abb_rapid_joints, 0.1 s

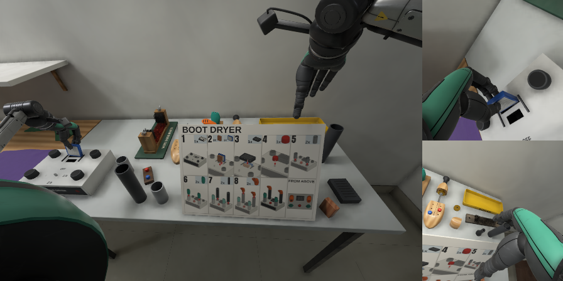R joints 105 18 -76 89 -118 93 -113, 556 22 342, 0 0 -100, 100 0 0, 96, tips 15 -12 123, 21 106 124, 4 106 125, -13 107 122, -28 104 102. L joints -11 70 39 58 62 -64 -26, 317 808 122, -24 18 -95, -91 -38 16, 6, tips 15 -36 124, 23 -57 126, 6 -57 125, -10 -43 56, -22 -42 51. Torso joints 238. Base. Head 27 33. Camera 137 41 539, 66 38 -64, 45 -89 -6
T_ROB_R: MoveAbsJ [105.1,18.0,-75.9,88.9,-118.0,93.2,-113.4], vmax, fine, tool0;
T_ROB_R: g_MoveTo 96.0;
T_ROB_R: Set_thumb [14.9,-12.0,123.1];
T_ROB_R: Set_index [21.1,105.6,124.2];
T_ROB_R: Set_middle [3.9,106.3,125.3];
T_ROB_R: Set_ring [-12.6,106.7,121.6];
T_ROB_R: Set_little [-28.2,104.3,102.2];
T_ROB_L: MoveAbsJ [-11.0,70.1,39.0,57.7,61.9,-64.4,-26.4], vmax, fine, tool0;
T_ROB_L: g_MoveTo 6.2;
T_ROB_L: Set_thumb [15.0,-35.7,124.1];
T_ROB_L: Set_index [23.4,-56.6,125.6];
T_ROB_L: Set_middle [5.8,-57.1,125.3];
T_ROB_L: Set_ring [-10.2,-42.6,56.1];
T_ROB_L: Set_little [-22.0,-42.1,50.8];
Set_torso [238.0];
Set_base [0.0,0.0,0.0];
Set_head [27.0,33.4];

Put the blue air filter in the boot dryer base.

T_ROB_L: MoveAbsJ [-15.1,61.6,51.1,64.4,59.8,-61.8,-28.5], vmax, fine, tool0;
T_ROB_L: g_MoveTo 0.0;
T_ROB_L: Set_thumb [18.5,-54.7,117.0];
T_ROB_L: Set_index [21.4,-46.0,121.6];
T_ROB_L: Set_middle [5.6,-48.2,121.1];
T_ROB_L: Set_ring [-10.5,-42.1,55.9];
T_ROB_L: Set_little [-21.6,-42.1,50.7];
